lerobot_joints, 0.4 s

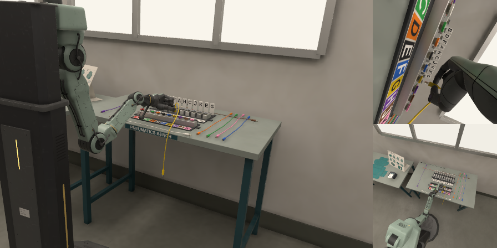R joints 10 11 111 -28 -47 -56, 692 -236 950, 35 -90 -25, 93 35 4, 0, tips 23 42 129, 26 66 131, 8 55 75, -14 52 67. Torso joints 550. Base. Camera -875 -831 1400, 90 30 -31, 34 -94 7
{"j1.pos": 10.5, "j2.pos": 11.1, "j3.pos": 111.1, "j4.pos": -28.3, "j5.pos": -46.7, "j6.pos": -55.6, "grip.pos": 0, "thumb_x.pos": 22.9, "thumb_y.pos": 42.1, "thumb_z.pos": 128.6, "index_x.pos": 25.7, "index_y.pos": 66.1, "index_z.pos": 131.0, "middle_x.pos": 8.0, "middle_y.pos": 54.8, "middle_z.pos": 74.8, "ring_x.pos": -13.6, "ring_y.pos": 52.2, "ring_z.pos": 66.9, "t1.pos": 549.5, "forward.pos": 0.0, "left.pos": 0.0, "turn_left.pos": 0.0}

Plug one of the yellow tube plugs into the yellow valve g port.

{"j1.pos": 10.6, "j2.pos": 10.5, "j3.pos": 110.3, "j4.pos": -28.4, "j5.pos": -45.7, "j6.pos": -54.1, "grip.pos": 0, "thumb_x.pos": 23.6, "thumb_y.pos": 49.5, "thumb_z.pos": 125.4, "index_x.pos": 26.9, "index_y.pos": 57.2, "index_z.pos": 125.1, "middle_x.pos": 8.0, "middle_y.pos": 54.9, "middle_z.pos": 74.7, "ring_x.pos": -13.6, "ring_y.pos": 52.2, "ring_z.pos": 66.8, "t1.pos": 549.5, "forward.pos": 0.2, "left.pos": 0.0, "turn_left.pos": 0.0}
